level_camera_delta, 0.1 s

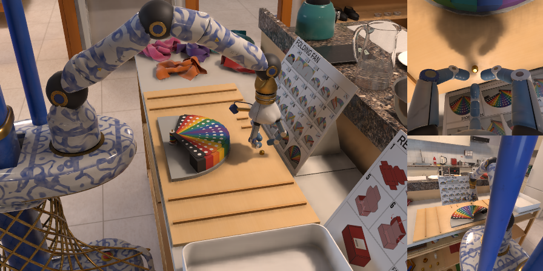R 166 728 1133, 0 100 0, 62 0 78, 23, tips 0 -20 132, 17 10 132, -17 10 132. Base. Camera 1573, -1 52 85, 100 2 0

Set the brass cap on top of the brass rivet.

R500509500t500501500i499500500m500500500 B500500500
